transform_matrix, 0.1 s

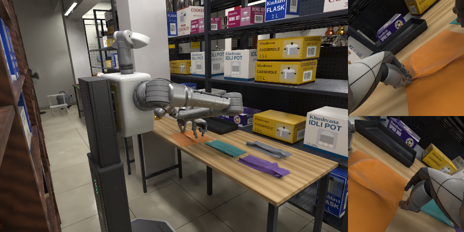R 524 40 53, 0 0 -100, 100 -6 0, 20, tips 14 26 134, 16 76 136, 7 47 80, -11 43 71. L 533 251 27, 0 0 -100, -100 6 0, 0, tips 17 -44 135, 25 -58 137, 7 -48 68, -11 -46 60. Base. Camera -341 -1040 597, 51 81 -28, 84 -54 -6
right matrix: 0.056 0.998 -0.001 0.524 0.998 -0.056 0.001 0.040 0.001 -0.001 -1.000 0.053; gripper: 0.020; thumb: 0.014 0.026 0.134; index: 0.016 0.076 0.136; middle: 0.007 0.047 0.080; ring: -0.011 0.043 0.071
left matrix: -0.056 -0.998 -0.001 0.533 -0.998 0.056 0.003 0.251 -0.003 0.001 -1.000 0.027; gripper: 0.000; thumb: 0.017 -0.044 0.135; index: 0.025 -0.058 0.137; middle: 0.007 -0.048 0.068; ring: -0.011 -0.046 0.060
base: 0.000 0.000 0.000

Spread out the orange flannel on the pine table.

right matrix: 0.057 0.998 -0.001 0.524 0.998 -0.057 0.001 0.040 0.001 -0.001 -1.000 0.053; thumb: 0.015 0.026 0.134; index: 0.016 0.077 0.136
left matrix: -0.056 -0.998 -0.001 0.533 -0.998 0.056 0.003 0.251 -0.003 0.001 -1.000 0.025; thumb: 0.019 -0.061 0.129; index: 0.020 -0.038 0.129; middle: 0.007 -0.048 0.067; ring: -0.011 -0.045 0.061
